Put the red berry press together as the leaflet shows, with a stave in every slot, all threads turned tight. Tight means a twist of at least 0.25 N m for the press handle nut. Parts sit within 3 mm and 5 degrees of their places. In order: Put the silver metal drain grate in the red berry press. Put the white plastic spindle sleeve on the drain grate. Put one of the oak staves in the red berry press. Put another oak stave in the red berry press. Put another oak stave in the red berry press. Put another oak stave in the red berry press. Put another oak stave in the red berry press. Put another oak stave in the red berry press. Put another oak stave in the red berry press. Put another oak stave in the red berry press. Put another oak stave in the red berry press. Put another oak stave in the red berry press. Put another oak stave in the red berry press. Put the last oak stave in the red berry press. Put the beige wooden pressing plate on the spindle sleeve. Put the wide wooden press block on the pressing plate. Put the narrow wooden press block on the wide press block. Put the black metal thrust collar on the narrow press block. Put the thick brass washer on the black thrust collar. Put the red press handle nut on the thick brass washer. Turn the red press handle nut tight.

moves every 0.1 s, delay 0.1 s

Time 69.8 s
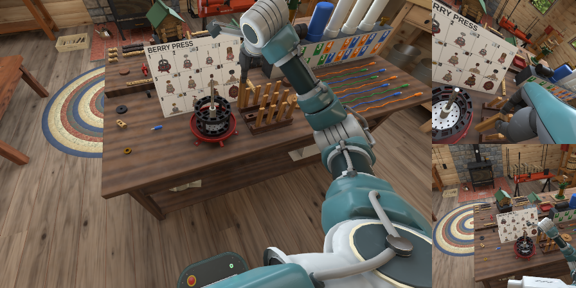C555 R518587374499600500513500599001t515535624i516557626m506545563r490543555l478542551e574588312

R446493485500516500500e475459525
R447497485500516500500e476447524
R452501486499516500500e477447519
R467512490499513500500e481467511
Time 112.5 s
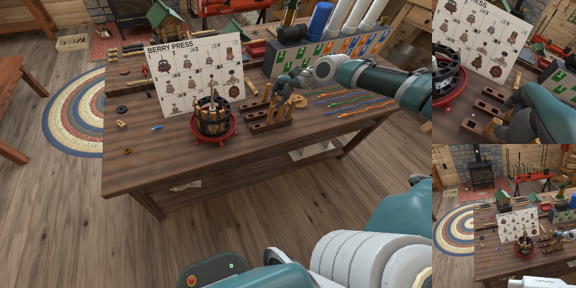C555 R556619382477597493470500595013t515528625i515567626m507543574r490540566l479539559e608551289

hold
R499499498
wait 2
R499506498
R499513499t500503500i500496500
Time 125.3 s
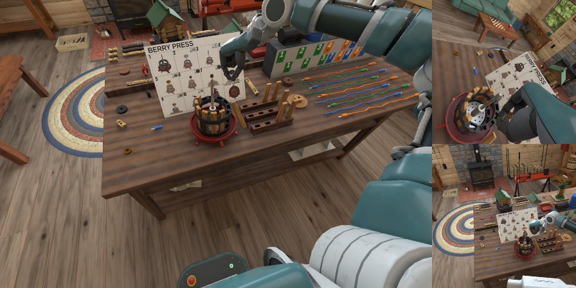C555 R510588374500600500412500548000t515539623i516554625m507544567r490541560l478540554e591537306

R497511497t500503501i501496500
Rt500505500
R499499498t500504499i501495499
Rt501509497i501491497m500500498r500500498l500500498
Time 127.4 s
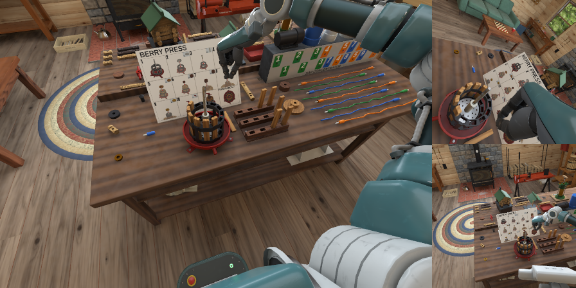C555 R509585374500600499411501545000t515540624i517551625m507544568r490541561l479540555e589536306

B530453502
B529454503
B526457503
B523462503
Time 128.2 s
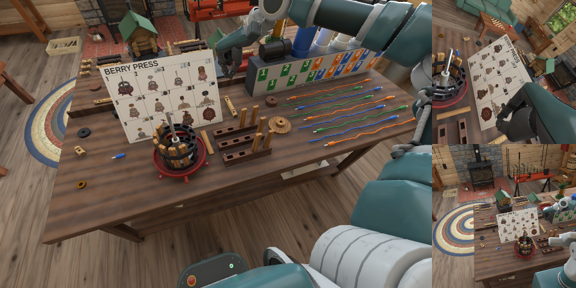C555 R508584373500600499411501545000t515538624i517549625m507544568r490541561l479540555e589536306

hold
hold
hold
Ri500501500
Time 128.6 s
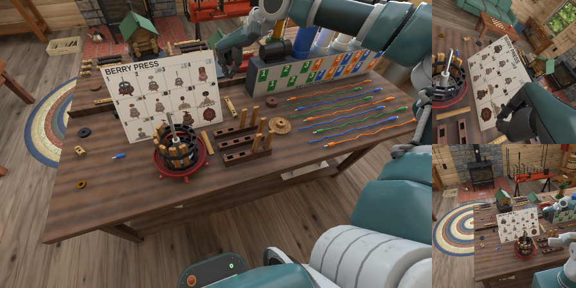C555 R509584373501600500410501545000t515538624i517549625m507544568r490541561l479540555e590536308

Ri501501500
hold
Rt500504499
Ri500501500
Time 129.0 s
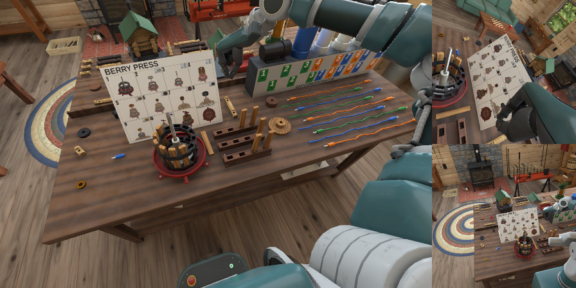C555 R509584373500600499411501545000t515538624i518549625m507544568r490541561l479540555e590536307

hold
R499501499i500502500
R495511499501496500500t500499499i500507501m500500501r500500501l500500501
R489524498502491500500t500489500i499518503m500500504r500499503l500500502
R484538499502486500500t500481500i499521501m500500505r500499505
R482546499503484500500i497524501m500500505r500499503l500500502
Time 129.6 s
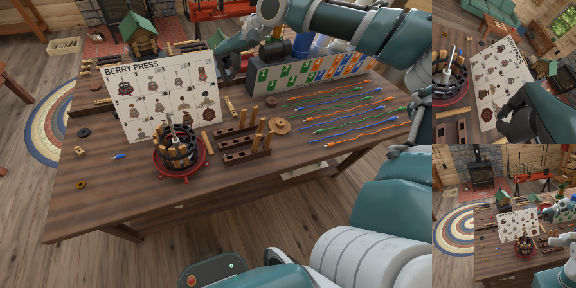C555 R507589373500600501408500539000t515535623i518553626m507544570r490541562l479540556e589538309

R481549499503483500500i497517499r499500502l500500502e483520515
R480549499503483500500t500497500i498506499
R480549499504482500500t500500501r500500501
R481550498504482500500i500497499l500499501
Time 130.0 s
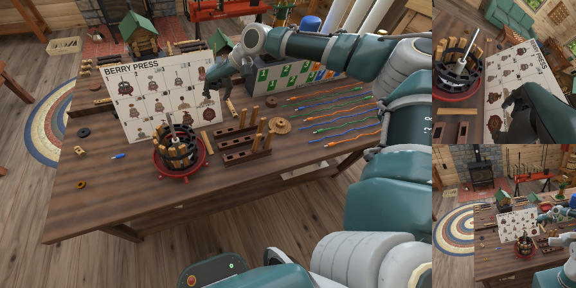C555 R499609374500600504401499516026t515519624i515576627m507544575r490540565l478540558e582546315

R481549499504483500500t500502500
R481549499503483500500e471529513
R481548499503483500500l501500500
R481547499504483500500
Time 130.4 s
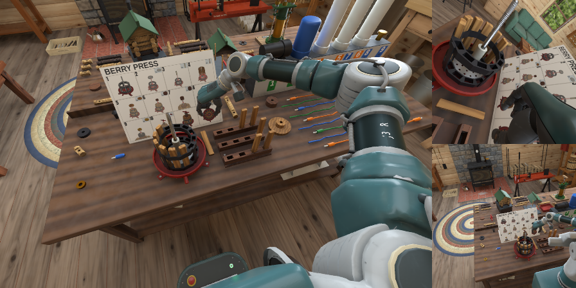C555 R491630374498600508400499490023t515520624i515573626m507544575r490540566l478539559e572559320

R486540499503486500500t500501500i500499499
R492530499502491500500
R497516499502496500500
hold
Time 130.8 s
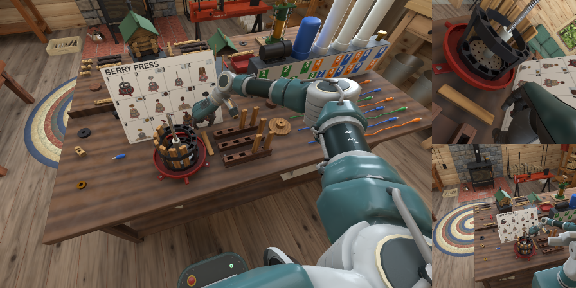C555 R485648374496599511404499471022t515521624i515572625m507544575r490540566l479539559e562571323

hold
hold
hold
R499507498500499499500
R498514497500498499500
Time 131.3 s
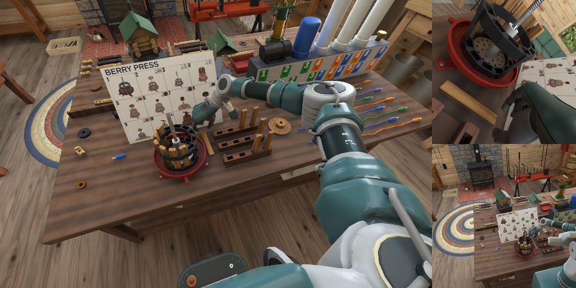C555 R485649374496599512405500470022t515521624i515572625m507544575r490540566l479539559e561572323

R498517497
R499513499500499500500e492507501
R500508499
hold
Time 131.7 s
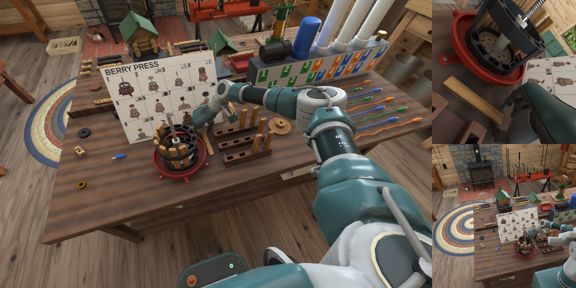C555 R485655374496599512405500468022t515521624i515572625m507544575r490540566l479539559e558575323

Rt500502500m500500499r500500499
Rm500500498l500500499
Rr500500498
Ri500499500m500500498l500500499
Rl500500499
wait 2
R500491497
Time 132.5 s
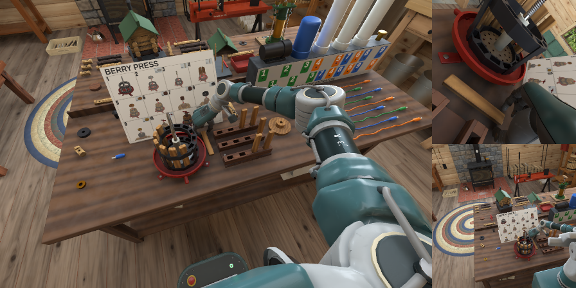C555 R485655374496599512405500467021t515522624i515572625m507544572r490540564l479539558e558575323

R500481496
R500473496t500501500i500499500r500501499
R500473495
R501473495t500504500i500497500m500500503r500500502l500500502
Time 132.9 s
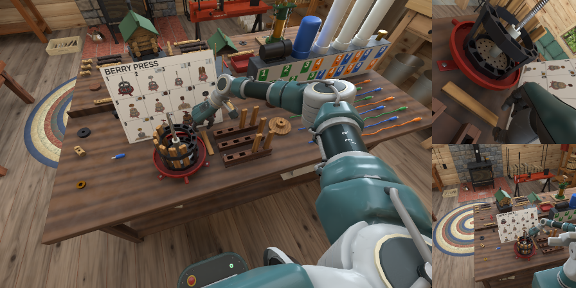C555 R485648373496599512405500468019t515523624i515571625m507544572r490541564l479539558e561571323

R501474494t500504500e507484501
R501474494t500504500i500497500
R501474493t500504500i500497500
R502475492t500504500i500497500
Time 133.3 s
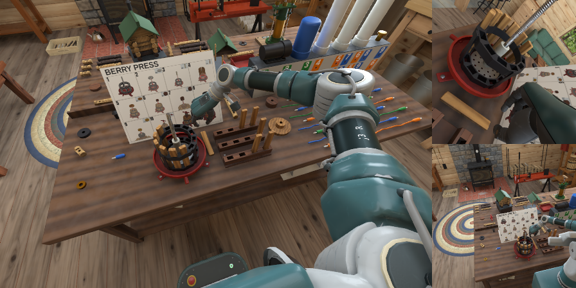C555 R486638371496599512405500468014t515527624i515568625m507544574r490540566l479539559e565565323

R501483494t500504500i500497500
Rt500504500i500497500
Rt500503500i500497500
Rt500504500i500497500
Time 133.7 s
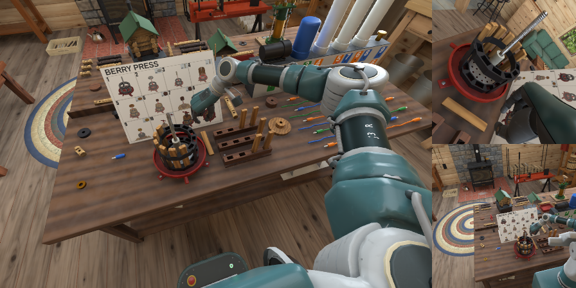C555 R486632370496599512405500468007t515532624i516565625m507544575r490540566l479539560e568562322

R500499498t500504500i500497500
R500499498t500504500i500497500
Rt500504500i500497500
Rt499504500i500496500
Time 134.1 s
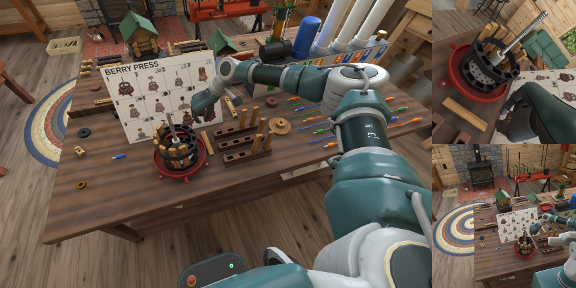C555 R486632369496599512405500467001t515537624i516561625m507544575r490540566l479539560e568562322

Rt499504500
Rt500504500i501496500
Rt500503500i500496500
Ri500496500
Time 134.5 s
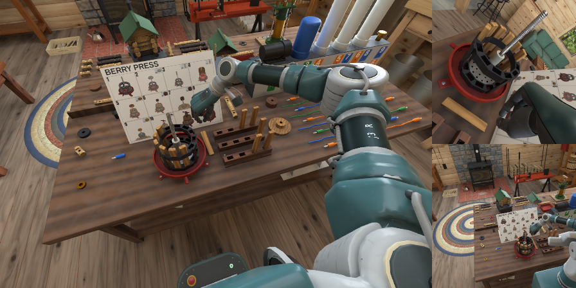C555 R486632369496599512405500467000t515541624i516557625m507544575r490540566l479539560e568562322

Ri500496500
Ri501495500
Rt501504499i501496499m500500499
Rt501510497i502491497m500500497r500500497l500500498
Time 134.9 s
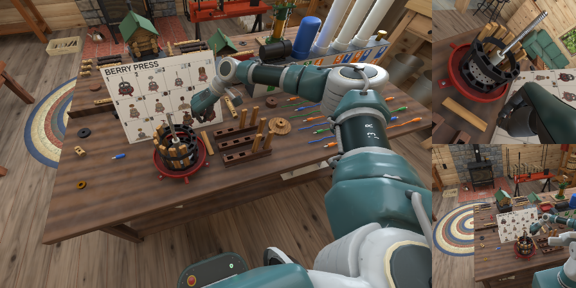C555 R486632369496599512405500467000t515541625i516554626m507544575r490540566l479539560e568562322

Rt501506498i501495498l501500497
Rt500503499i499499500m500500497r500500497
Rt500502499i499501500m500500499r499500500l500500499
Rt500503499m500500501r500500501l500500501
Rt501506498i501497499
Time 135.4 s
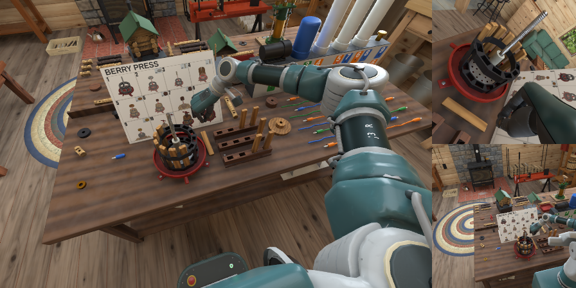C555 R486632369496599512405500467000t514540625i517551625m507544571r490540563l479539557e568562322

Rt500504499i500499500r500500501
Ri500501500r500500501l500500501
Rt500505499i500499500m500500501
Rt501506498i501497499m500500499r500501500l501500500
Rr500500499l500500499
Rt501506498i501496498m500500498r500500498l500500498
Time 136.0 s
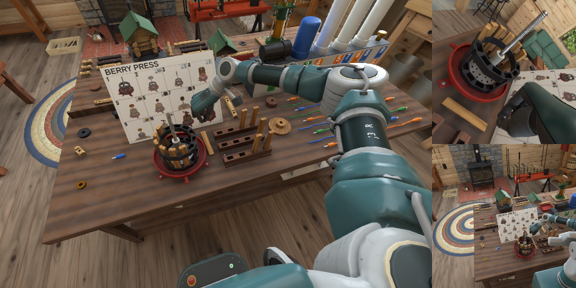C555 R486632369496599512405500467000t514541625i517552626m507544572r490541564l479539558e568562322

R499501499t501504498
R499507500499500499500t500497500i499504501m499500500r499500500l501500500
R498513502497500499500t500485500i498515501m500500502r500500502l500500502
R498516502497500499500t500479500i498521500m500500503r500500502
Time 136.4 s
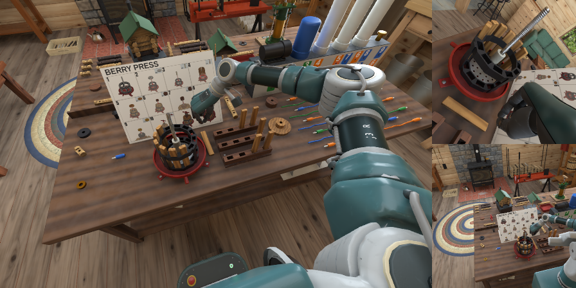C555 R486634370497599510405501467000t515540624i517555626m506544571r490540563l479539557e568562322

R498516502497500499500i499516499m500500503r500500502l500500502
R499515502497500499500t500491500r500500502
R499515502497500499500
R498515502497500499500
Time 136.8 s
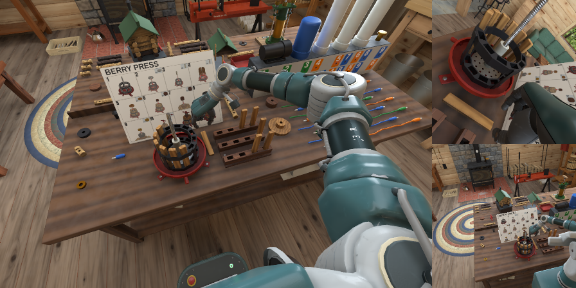C555 R486641371498600505405500467023t515521624i515573626m506544574r490540566l479539559e563567323

R498515502497500499500
R498514502497500499500
R499512501498500499500
R499506500499500499500
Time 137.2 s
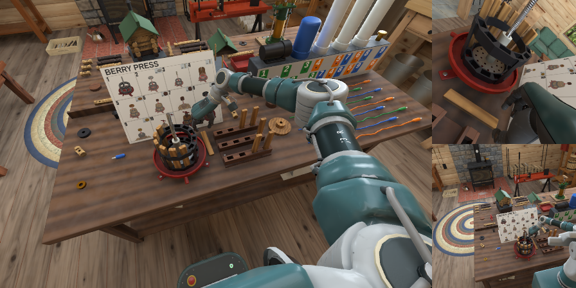C555 R485647372499600501405500467023t515521624i515573626m506544574r490540566l479539559e557572324

hold
Rt500501500
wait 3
R500500499
hold
R500499499
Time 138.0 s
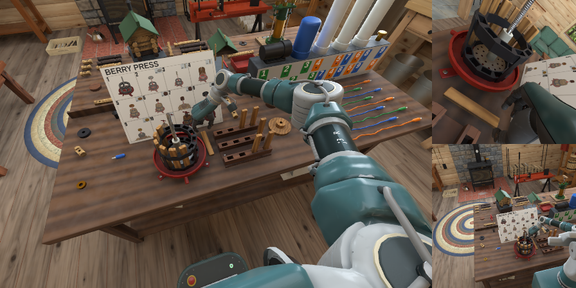C555 R486649373500600500405500467022t515521624i515573626m506544574r490540566l479539559e556573324

R500499499
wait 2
R499505498e495501501
R499512498
R499515499
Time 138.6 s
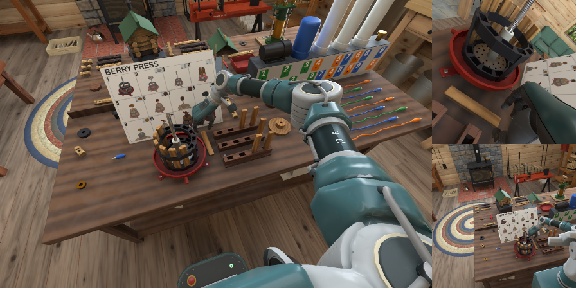C555 R485650373500600500405500467022t515521624i515573626m506544574r490540566l479539559e555573324

R499515499
R499510498
hold
R500500499
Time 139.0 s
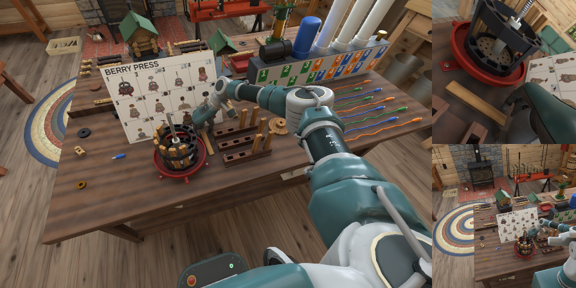C555 R485656372500600500405500467022t515521624i515573626m506544574r490540566l479539559e553576324

Rt500501500
Rt500505500i499496500
hold
Rt500505500i500495500
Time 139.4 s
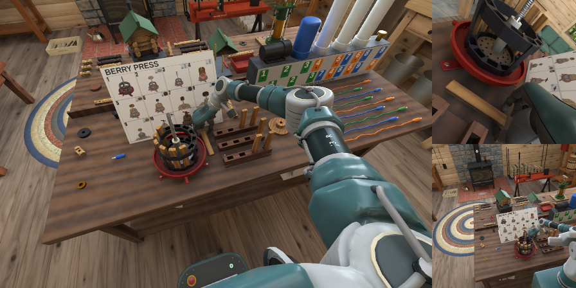C555 R485656373500600500405500467019t515524624i515572626m506544574r490540566l479539559e553576324

Rt500504500i500495500
Rt500504500i500495500
Rt500504500i500495500
Rt500504500i501495500
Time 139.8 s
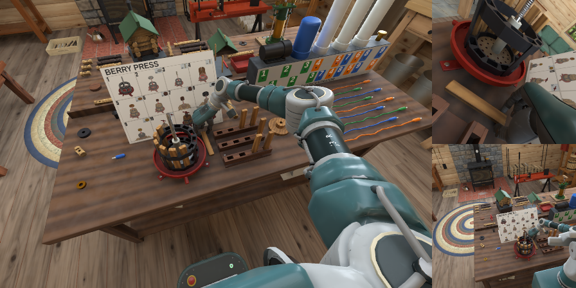C555 R485656373500600500405500467011t515529624i515566626m506544574r490540566l479539559e553576324

Rt500504500
Rt500501499i500497499m500500499r500500499
Rt500501499m500500498r500500498l500500499
Ri500497499l500500498
Rm500500498r500500498
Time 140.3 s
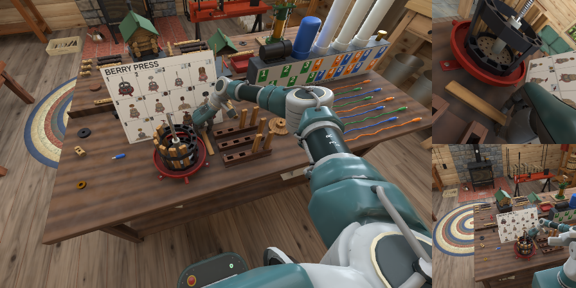C555 R485656373500600500405500467010t515529624i515564626m506544573r490540565l478539559e553576324

hold
hold
R500490497
R500481496
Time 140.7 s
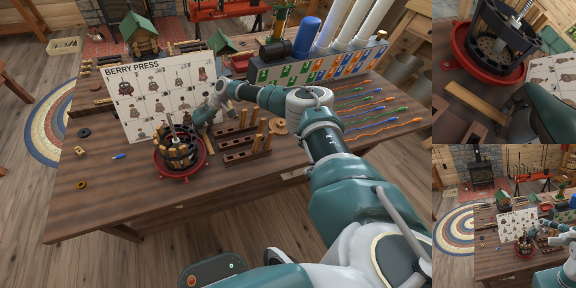C555 R485655373500600500405500467010t515529624i515564626m506544572r490540564l478539558e553576324

R500476496
R500476495
R501476495e509485501
R501476495e509484500
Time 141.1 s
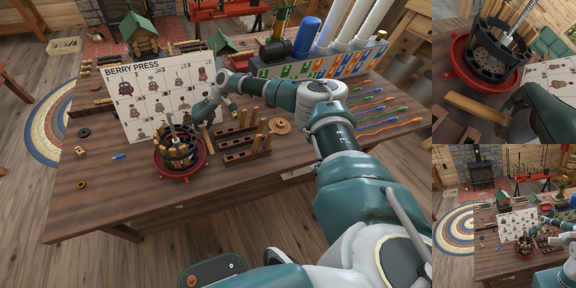C555 R486646371500600500405500467010t515529624i515564626m506544572r490540564l478539558e557572324

R501475494e510486499
R501475493e509487499
R502475492
R502475491
